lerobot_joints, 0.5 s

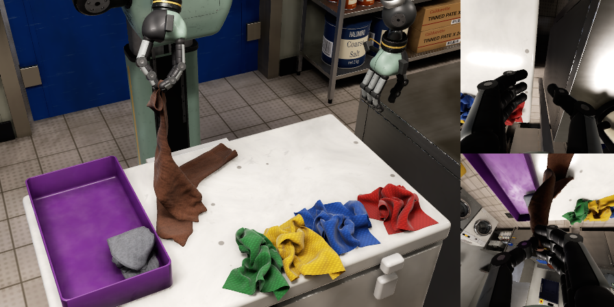R joints 155 22 -129 120 -74 17 92, 527 -216 1183, 46 -34 -82, 25 94 -25, 0, tips 0 -6 143, 23 5 144, 0 12 147, -23 4 145. L joints 128 46 -135 93 -73 24 41, 555 369 1002, 0 1 -100, 0 100 1, 34, tips 0 26 145, 23 -25 147, 0 -25 147, -23 -25 147. Torso joints 715. Base. Camera 1524 -527 1780, -72 34 -60, 43 90 0
{"right_j1.pos": 154.9, "right_j2.pos": 21.7, "right_j3.pos": -128.7, "right_j4.pos": 120.4, "right_j5.pos": -74.2, "right_j6.pos": 16.7, "right_j7.pos": 92.1, "right_grip.pos": 0, "right_thumb_x.pos": 0.0, "right_thumb_y.pos": -6.0, "right_thumb_z.pos": 142.7, "right_index_x.pos": 23.0, "right_index_y.pos": 5.0, "right_index_z.pos": 144.4, "right_middle_x.pos": 0.0, "right_middle_y.pos": 11.8, "right_middle_z.pos": 146.8, "right_ring_x.pos": -23.0, "right_ring_y.pos": 3.8, "right_ring_z.pos": 144.7, "left_j1.pos": 128.1, "left_j2.pos": 45.6, "left_j3.pos": -135.3, "left_j4.pos": 93.4, "left_j5.pos": -72.8, "left_j6.pos": 24.1, "left_j7.pos": 40.8, "left_grip.pos": 27, "left_thumb_x.pos": 0.0, "left_thumb_y.pos": 26.4, "left_thumb_z.pos": 145.0, "left_index_x.pos": 23.0, "left_index_y.pos": -24.8, "left_index_z.pos": 146.7, "left_middle_x.pos": 0.0, "left_middle_y.pos": -25.1, "left_middle_z.pos": 147.0, "left_ring_x.pos": -23.0, "left_ring_y.pos": -24.7, "left_ring_z.pos": 146.7, "t1.pos": 714.8, "forward.pos": 0.0, "left.pos": 0.0, "turn_left.pos": 0.0}

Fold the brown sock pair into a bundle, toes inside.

{"right_j1.pos": 155.7, "right_j2.pos": 25.6, "right_j3.pos": -131.6, "right_j4.pos": 112.5, "right_j5.pos": -72.8, "right_j6.pos": 12.7, "right_j7.pos": 75.4, "right_grip.pos": 0, "right_thumb_x.pos": 0.0, "right_thumb_y.pos": -1.1, "right_thumb_z.pos": 140.6, "right_index_x.pos": 23.0, "right_index_y.pos": 5.2, "right_index_z.pos": 144.4, "right_middle_x.pos": 0.0, "right_middle_y.pos": 4.5, "right_middle_z.pos": 144.4, "right_ring_x.pos": -23.0, "right_ring_y.pos": 4.6, "right_ring_z.pos": 144.8, "left_j1.pos": 128.1, "left_j2.pos": 45.6, "left_j3.pos": -135.3, "left_j4.pos": 93.4, "left_j5.pos": -72.8, "left_j6.pos": 24.1, "left_j7.pos": 40.8, "left_grip.pos": 27, "left_thumb_x.pos": 0.0, "left_thumb_y.pos": 26.5, "left_thumb_z.pos": 144.9, "left_index_x.pos": 23.0, "left_index_y.pos": -24.8, "left_index_z.pos": 146.7, "left_middle_x.pos": 0.0, "left_middle_y.pos": -25.2, "left_middle_z.pos": 146.9, "left_ring_x.pos": -23.0, "left_ring_y.pos": -24.8, "left_ring_z.pos": 146.6, "t1.pos": 714.8, "forward.pos": -0.2, "left.pos": 0.0, "turn_left.pos": 0.0}
